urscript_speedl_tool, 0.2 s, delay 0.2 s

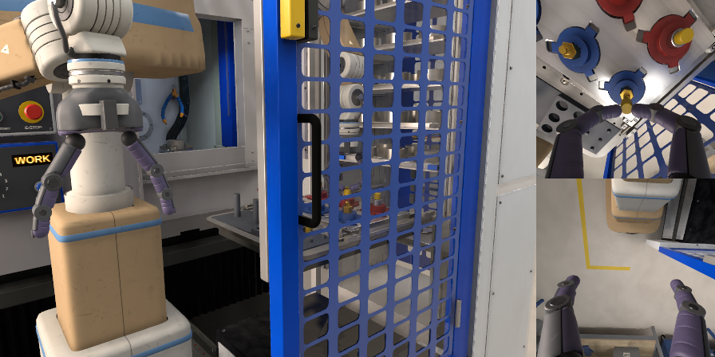R -193 121 470, 0 100 0, 81 0 59, 126, tips 0 -74 146, 0 74 147. L 196 214 1009, 0 100 0, 98 0 -20, 11, tips 0 16 130, 0 -12 130. Base. Camera 304, 0 17 99, 100 2 0

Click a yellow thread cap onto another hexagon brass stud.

speedl(in_tool([0.000, 0.000, 0.000, 0.00, 0.00, 0.00]), a=5) # right
rq_move(0) # right
set_thumb([0.000, 0.000, 0.000]) # right
set_index([0.000, 0.000, 0.000]) # right
speedl(in_tool([-0.004, -0.002, 0.032, 0.00, 0.00, 0.00]), a=5) # left
rq_move(255) # left
set_thumb([0.000, 0.000, 0.000]) # left
set_index([0.000, 0.000, 0.000]) # left
set_base([0.000, 0.000, 0.00])
